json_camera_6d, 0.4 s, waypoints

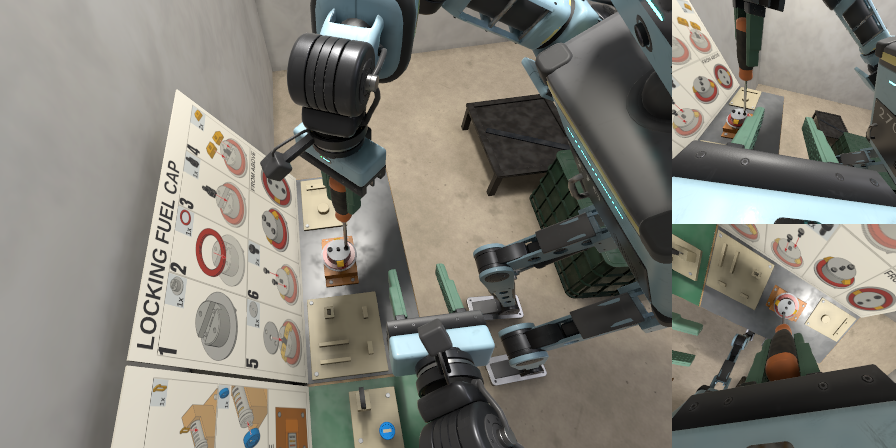R 11 -38 549, 7 52 85, -74 -54 39, 29. L 110 72 508, -8 -69 72, 99 -13 -1, 54. Base. Camera 649, -7 -52 -85
{"right": {"position": [0.011, -0.038, 0.549], "rotation": [-0.667, 0.659, -0.348, -0.742, -0.543, 0.394], "gripper": 0.029}, "left": {"position": [0.110, 0.072, 0.508], "rotation": [-0.101, -0.717, -0.690, 0.992, -0.128, -0.012], "gripper": 0.054}, "base": [0.000, 0.000, 0.000]}

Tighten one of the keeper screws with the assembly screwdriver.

{"right": {"position": [0.011, -0.035, 0.551], "rotation": [-0.875, 0.441, -0.199, -0.479, -0.730, 0.488], "gripper": 0.000}, "left": {"position": [0.109, 0.073, 0.508], "rotation": [-0.101, -0.718, -0.689, 0.992, -0.128, -0.012], "gripper": 0.054}, "base": [0.000, 0.000, 0.000]}
